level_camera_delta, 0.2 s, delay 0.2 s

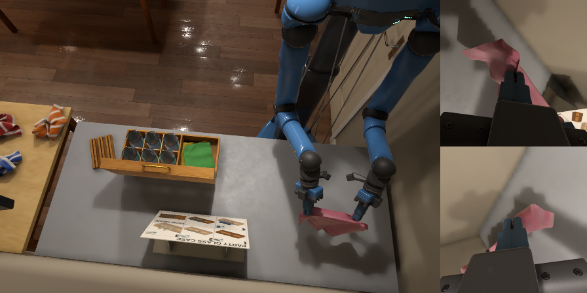R 344 1160 212, 9 73 -68, -61 58 54, 2. L 534 1159 192, -23 73 -65, -79 -52 -31, 3. Base. Camera 2255, 0 92 39, 100 0 0

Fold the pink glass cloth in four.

R494525505508499499499 L497524505507501499497 B500500500
